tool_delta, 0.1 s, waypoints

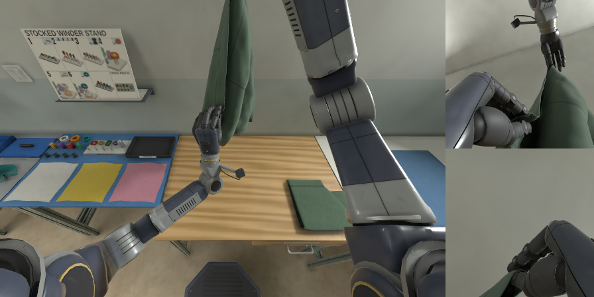R 27 -5 538, -5 67 74, -5 -74 67, 0, tips 14 39 125, 22 48 125, 6 48 126, -12 47 122, -28 49 110. L -17 295 414, 20 -37 90, 29 91 31, 0, tips 15 -40 125, 22 -53 126, 3 -50 125, -12 -47 122, -28 -48 110. Base. Head 0 49. Camera 966, 0 75 66, 100 0 0

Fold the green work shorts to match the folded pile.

R499501499500500500501t505536481i497481490m499489493r500500500 L500500500501500501500t505463480i497523489m502509495r500500500 B500500500 E496500
